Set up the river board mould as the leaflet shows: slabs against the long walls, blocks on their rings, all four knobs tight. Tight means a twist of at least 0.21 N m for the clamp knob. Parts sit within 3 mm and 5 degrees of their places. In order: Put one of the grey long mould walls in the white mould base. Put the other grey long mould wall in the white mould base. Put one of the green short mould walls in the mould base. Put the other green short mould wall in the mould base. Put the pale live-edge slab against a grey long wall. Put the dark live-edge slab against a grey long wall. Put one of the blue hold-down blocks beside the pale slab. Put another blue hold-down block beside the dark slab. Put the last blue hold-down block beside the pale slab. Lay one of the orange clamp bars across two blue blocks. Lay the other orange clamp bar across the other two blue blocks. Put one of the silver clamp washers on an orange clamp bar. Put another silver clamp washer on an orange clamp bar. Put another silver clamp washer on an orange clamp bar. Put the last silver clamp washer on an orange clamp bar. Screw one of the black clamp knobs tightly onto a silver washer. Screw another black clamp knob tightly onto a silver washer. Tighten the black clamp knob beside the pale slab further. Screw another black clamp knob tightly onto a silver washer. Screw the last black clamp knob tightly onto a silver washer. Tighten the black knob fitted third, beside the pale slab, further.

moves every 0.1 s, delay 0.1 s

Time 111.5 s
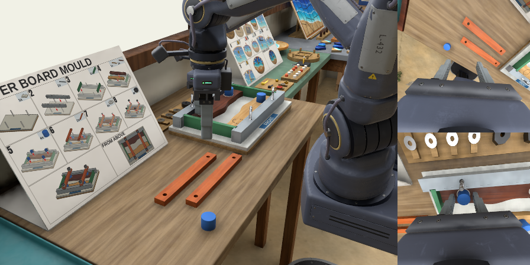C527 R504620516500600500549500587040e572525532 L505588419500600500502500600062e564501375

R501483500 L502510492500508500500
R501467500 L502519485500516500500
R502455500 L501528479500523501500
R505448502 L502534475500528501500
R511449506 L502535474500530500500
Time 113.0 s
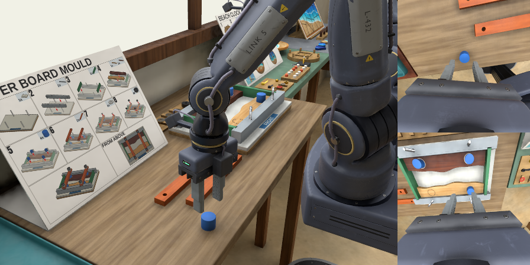C527 R543588542500600500549500587036e615504534 L506619400500600500570500571043e553497397

R547499530
R549499530
R548499529
R547500529
R547499530
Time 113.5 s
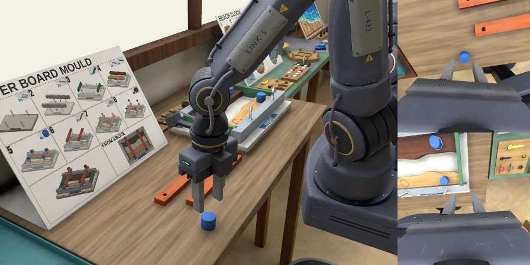C527 R566588557500600500549500587036e632500528 L506619400500600500570500571043e553497397

R547499530
R546499529
R546500528
R539500524
R530499518
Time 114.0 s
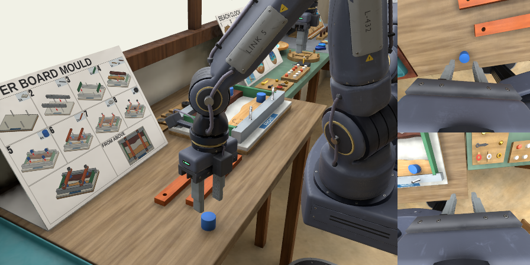C527 R590588573500600500549500587036e639499521 L506619400500600500570500571043e553497397

R516499509
R506499503
hold
hold
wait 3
R500500499
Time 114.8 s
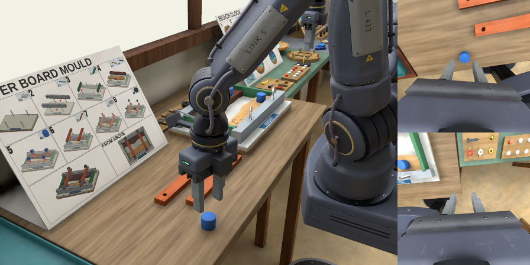C527 R595588576500600500549500587036e640499520 L506619400500600500570500571043e553497397

hold
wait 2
L501507500
L501514500
L501521500
L500524501500501500500
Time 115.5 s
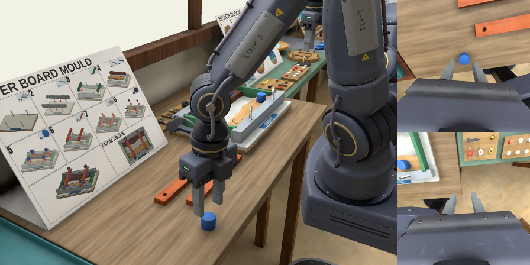C527 R595588576500600500549500587036e640499520 L506623400500600500570500571043e550498400

L501523500
L501518500
L501509499
hold
hold
